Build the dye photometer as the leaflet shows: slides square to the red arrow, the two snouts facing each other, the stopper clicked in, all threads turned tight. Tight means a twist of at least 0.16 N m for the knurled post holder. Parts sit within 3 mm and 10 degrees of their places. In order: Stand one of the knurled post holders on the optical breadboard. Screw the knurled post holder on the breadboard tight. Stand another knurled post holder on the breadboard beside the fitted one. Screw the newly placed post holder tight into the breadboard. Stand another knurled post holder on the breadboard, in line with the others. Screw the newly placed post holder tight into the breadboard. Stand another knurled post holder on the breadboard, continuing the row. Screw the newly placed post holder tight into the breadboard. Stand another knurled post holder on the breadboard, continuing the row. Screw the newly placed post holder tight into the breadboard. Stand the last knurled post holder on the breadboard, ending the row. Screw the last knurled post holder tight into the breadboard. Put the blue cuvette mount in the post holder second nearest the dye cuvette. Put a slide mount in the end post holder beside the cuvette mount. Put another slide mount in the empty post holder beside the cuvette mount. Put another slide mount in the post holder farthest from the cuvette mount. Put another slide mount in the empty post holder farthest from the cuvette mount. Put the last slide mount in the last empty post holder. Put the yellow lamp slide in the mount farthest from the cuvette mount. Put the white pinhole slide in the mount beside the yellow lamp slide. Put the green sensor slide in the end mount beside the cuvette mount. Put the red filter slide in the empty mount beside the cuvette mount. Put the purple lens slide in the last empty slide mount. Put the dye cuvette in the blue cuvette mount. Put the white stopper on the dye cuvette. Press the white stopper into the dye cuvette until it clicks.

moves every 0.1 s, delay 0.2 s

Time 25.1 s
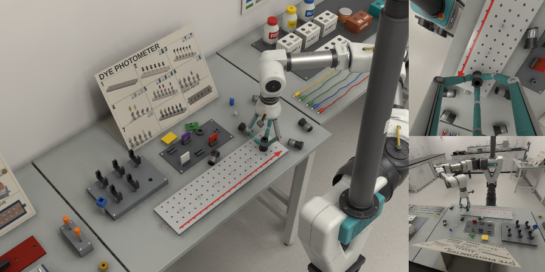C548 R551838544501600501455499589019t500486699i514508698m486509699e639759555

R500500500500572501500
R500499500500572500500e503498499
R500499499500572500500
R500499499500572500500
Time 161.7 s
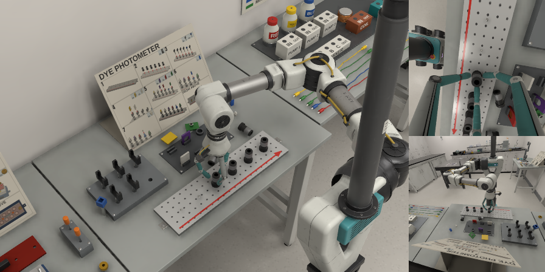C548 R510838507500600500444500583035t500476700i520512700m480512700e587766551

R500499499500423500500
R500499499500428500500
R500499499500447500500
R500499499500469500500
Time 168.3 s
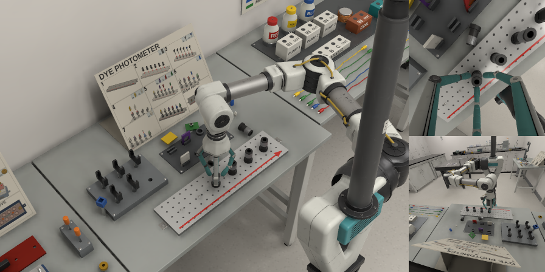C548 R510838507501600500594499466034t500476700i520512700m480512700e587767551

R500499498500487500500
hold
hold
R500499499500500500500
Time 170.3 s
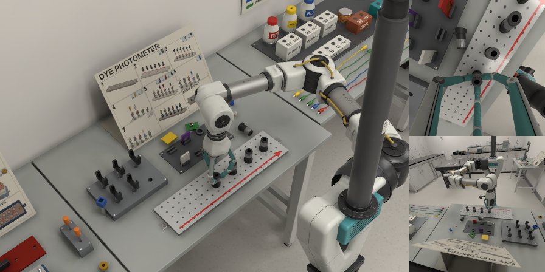C548 R510838507500600500552500415019t500485699i514507699m488509700e587769551

R500499499500561499500t500518493i474490489m521481489
R501499499500545499500t500521492i469491487m522479488
R502498498500527499500t500523491i464491485m523477487
Rt500524491i461491484m522475487
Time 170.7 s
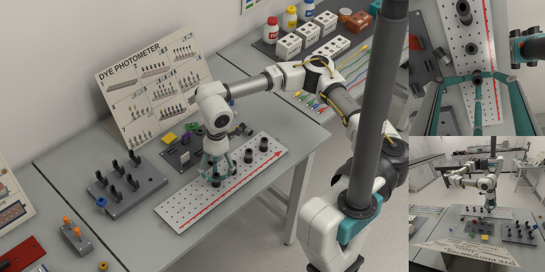C548 R509838507500600500491500400018t500485699i518504700m491510699e587769551

Ri461493484m521473487
Rm522472486
Ri464495485m525471485
R500499498500501500500
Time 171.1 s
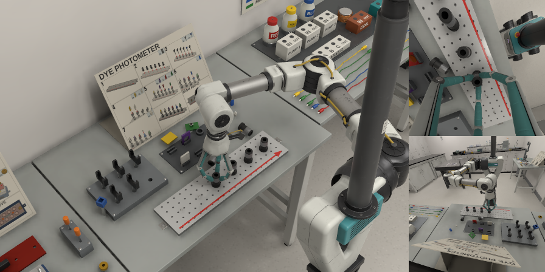C548 R510838507500600500480500402017t500485699i515503699m489511700e587769551

R500499498500506500500i464496485m524470484
R500499498500512500500i463497485
R500498498501516500500i463498485m523469484
R499498498501518500500
R499498498500514500500t501523491i463500485m522467484
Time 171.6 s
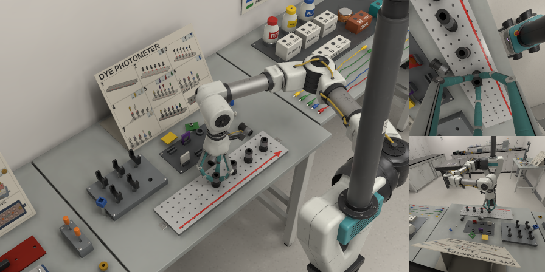C548 R510838507500600499474499404017t500485699i514503699m489511700e587769551

Rt501523491i463502485m522466484
R499498498500504500500t501523491i462503485m521465484
hold
Rt501523491i462504485m521463483
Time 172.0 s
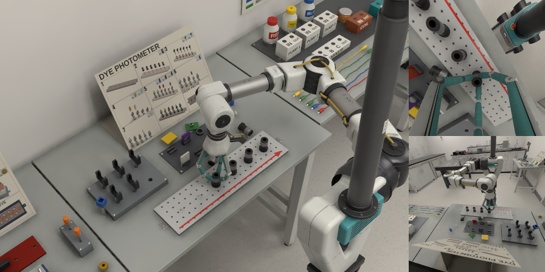C548 R510838507500600499461499408017t500485698i514502699m489511700e587769551

hold
Rt501518494i473497490m521476488
Rt500506498i490500497m506491497
Rt500499500i500501500m499500500
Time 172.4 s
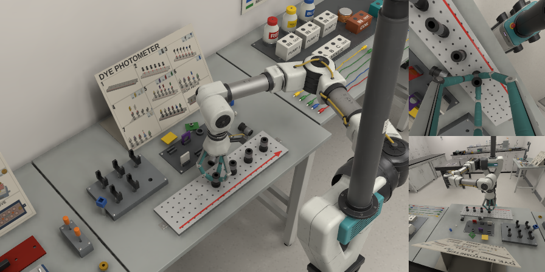C548 R510838507500600500461500408017t500485699i515501699m489511700e587769551

Rt500499500i500502500m498500500
Rt500499500i501502500m498501500
Rt500499500i501502500m498501500
Rt500495500i504505500m494503500
Rt500487500i509511500m489504500
Rt500487500i509510500m489503500
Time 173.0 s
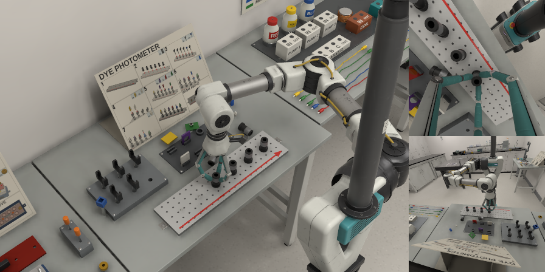C548 R510838507500600500460500408026t500481699i518504699m485514700e587769551

Rt500494500i505507500m493501499
hold
Rm499499500
hold
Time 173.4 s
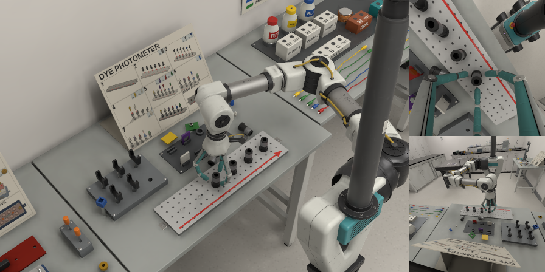C548 R510838507500600500460500408048t500470699i526515699m474515700e587769551

hold
R500496499
R500483500500498500500
R499471503500493499500
R498472512498478497500
R496483521497462494500
R495497529495450493500
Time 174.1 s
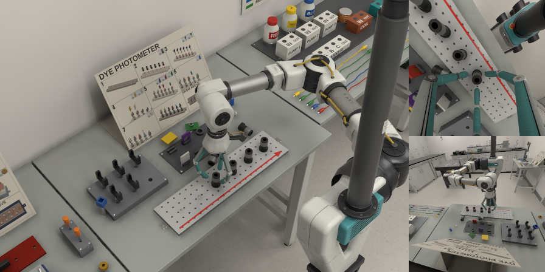C548 R510833507500600500464500407048t500470699i526515699m474515700e587766551

R494503532493444492500
R494507533491442493500
R494508533490441493500
R494508534489441494500
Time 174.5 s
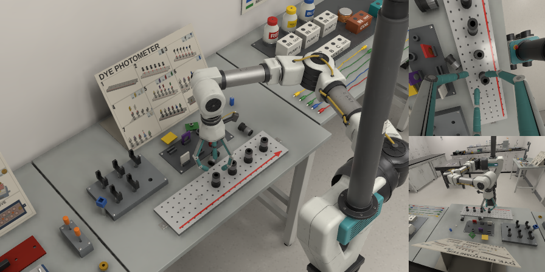C548 R509831516509600496515495401048t500470699i526515699m474515700e585766550

R494508534487441495500
R494508533485441496500e484497493
R495508531485444496500e483491492
R496505523489459498500e487490494
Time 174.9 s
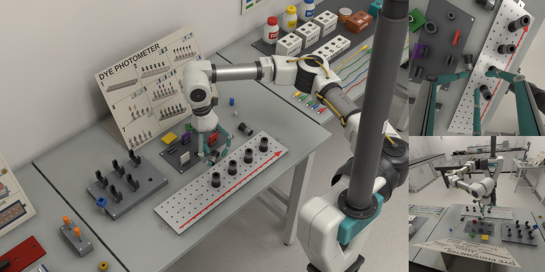C548 R507834527520598493569481431048t500470699i526515699m474515700e580767548

Re492493496
hold
hold
R500499499500499500500
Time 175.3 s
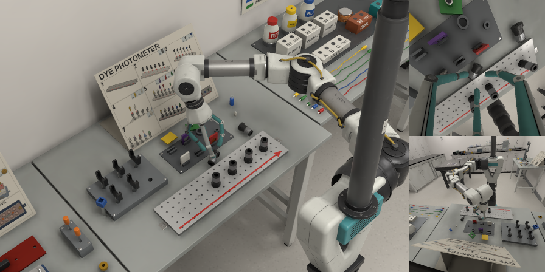C548 R507836534526596491591472468048t500470699i526515699m474515700e577764547

hold
hold
R503509498
R505517498
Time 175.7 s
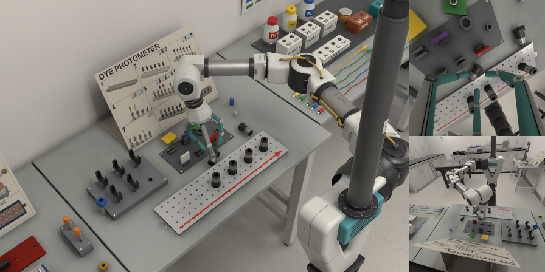C548 R506836535526596491591472470048t500470699i526515699m474515700e577764546

R507523498
R506522498
R506520498
R505517497
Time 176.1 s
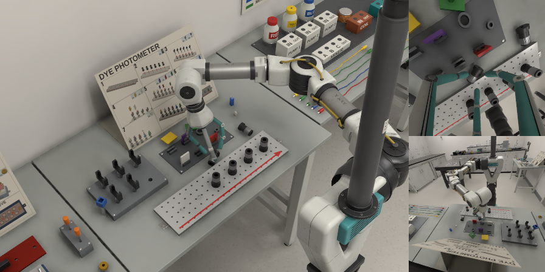C548 R508842534527596491591472470048t500470699i526515699m474515700e578767547

R504512498
hold
hold
hold
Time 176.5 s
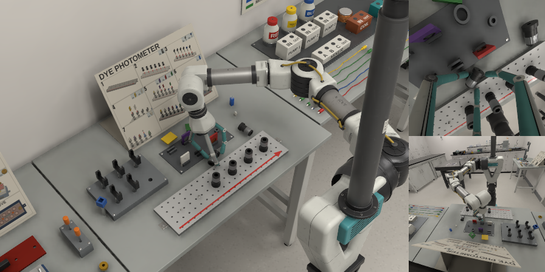C548 R509847534527596491591472470048t500470699i526515699m474515700e579770547

hold
Rt500504500i496498500m504497500
hold
Rt500504500i496498500m504497500
Rt500504500i496498500m505497500
Rt500504500
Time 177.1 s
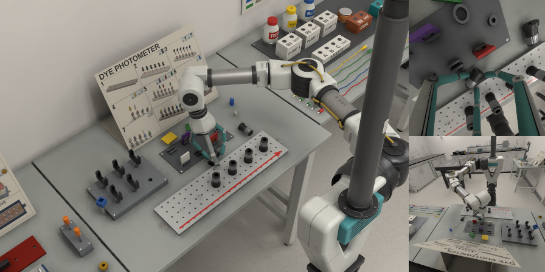C548 R510847534526596491591472470040t500473699i523513699m477513700e579770548

Rt500499500i496498500m505497500
Ri496497500m505497500
Ri496497500
Ri496497500m505497500
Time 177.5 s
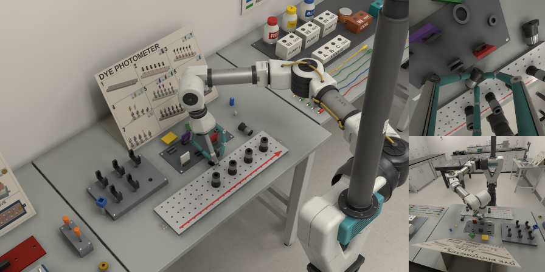C548 R510847534526596491591472470034t500474699i519512699m481511700e579770548

Ri501500500m505497500
Rm505497500
Rm505496500
Rm505496499
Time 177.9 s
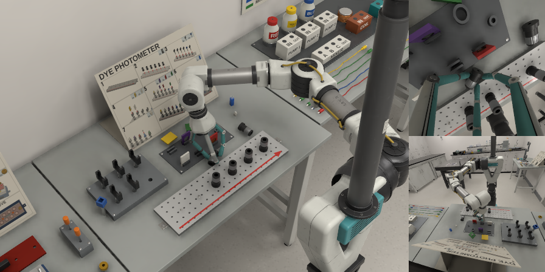C548 R510847534526596491591472470029t500473699i517511700m487509700e579770548

Rm506496499
Rt500499500m506496499
hold
Rm505495499
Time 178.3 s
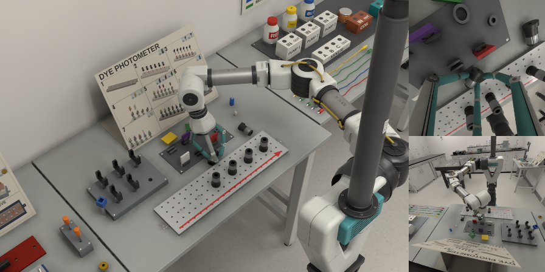C548 R510847534526596491591472470028t500473699i519511700m491507700e579770548

Rm505496499
Rt500503499i497498499m503496498
Rt500508498i490494497m509493495
Rt500514496i484491494m514490492
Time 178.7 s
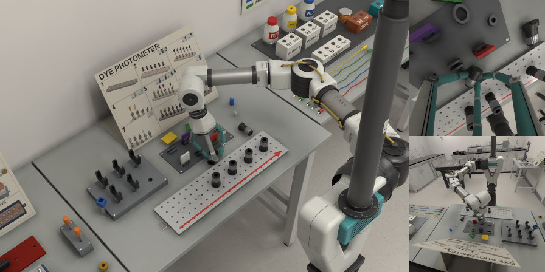C548 R510847534526596491591472470026t500471699i518511700m495505700e579770548

Rt500515496i486492494m515489492
Rt500514497i490494497
Ri491495497m512487494
hold
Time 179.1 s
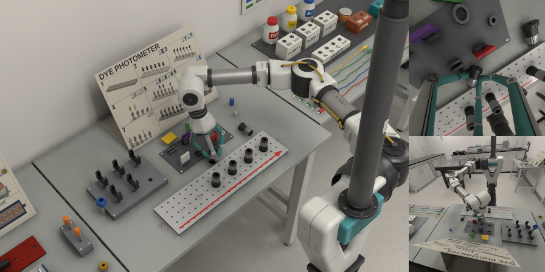C548 R510847534526596491591472470015t500474698i509505696m500506698e579770548

hold
R496485500
R493471501
R495455505
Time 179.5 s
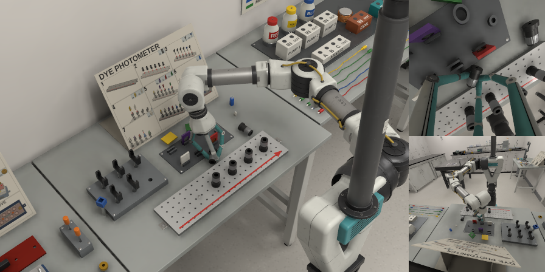C548 R510847534526596491591472470015t500474699i509505697m500506698e579769547

R502449511500503500500e503470502
R516458525500507501500e520470509
R529473540500512501500e534477513
R539487550500515501500e543491516
